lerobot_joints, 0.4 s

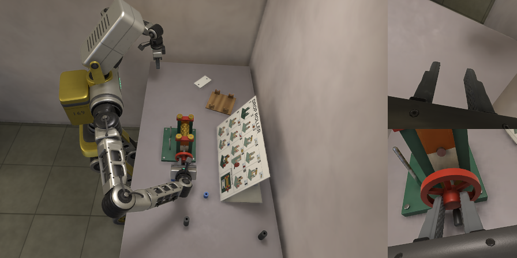R joints 92 91 -127 109 156 -45 72, 337 -276 68, 22 84 -50, 97 -25 0, 23. L joints 83 83 -79 129 -88 94 -139, 319 321 152, 0 0 -100, 9 100 0, 36. Torso joints 441. Base. Camera 167 -875 1166, 19 56 -80, 97 -24 6
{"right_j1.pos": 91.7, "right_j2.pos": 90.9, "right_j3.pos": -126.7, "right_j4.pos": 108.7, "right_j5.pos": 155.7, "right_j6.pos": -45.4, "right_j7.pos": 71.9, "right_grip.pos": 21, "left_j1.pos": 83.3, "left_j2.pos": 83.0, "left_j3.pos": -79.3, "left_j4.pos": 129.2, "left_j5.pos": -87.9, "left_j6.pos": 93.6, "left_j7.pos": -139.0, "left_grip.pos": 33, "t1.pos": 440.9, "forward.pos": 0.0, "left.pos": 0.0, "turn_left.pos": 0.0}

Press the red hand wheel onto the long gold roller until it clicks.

{"right_j1.pos": 91.3, "right_j2.pos": 90.0, "right_j3.pos": -126.6, "right_j4.pos": 109.8, "right_j5.pos": 155.8, "right_j6.pos": -43.5, "right_j7.pos": 72.5, "right_grip.pos": 0, "left_j1.pos": 83.3, "left_j2.pos": 83.0, "left_j3.pos": -79.3, "left_j4.pos": 129.2, "left_j5.pos": -87.9, "left_j6.pos": 93.6, "left_j7.pos": -139.0, "left_grip.pos": 33, "t1.pos": 441.0, "forward.pos": 0.0, "left.pos": 0.0, "turn_left.pos": 0.0}
